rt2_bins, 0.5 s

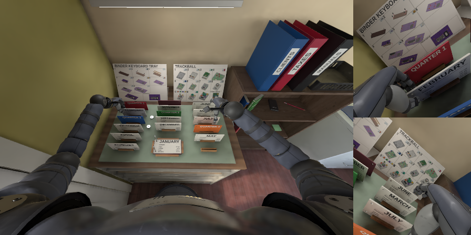R 558 -215 174, 17 0 -99, 99 -1 17, 96, tips 15 -19 119, 21 113 120, 4 114 121, -13 113 118, -28 110 98. L 641 374 83, 0 -4 -100, -100 1 0, 11, tips 15 -32 125, 21 -58 126, 4 -59 125, -13 -60 122, -28 -60 109. Base. Head 0 54. Camera 123 0 716, 58 0 -81, 0 -100 0

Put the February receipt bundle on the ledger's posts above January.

0 128 128 128 128 128 128 0 128 128 128 128 128 128 128 128 128 128 128 128 128 128 128 128 128 128 128 128 128 255 128 123 127 128 133 127 128 131 128 128 136 128 128 134 128 128 128 128 128 128
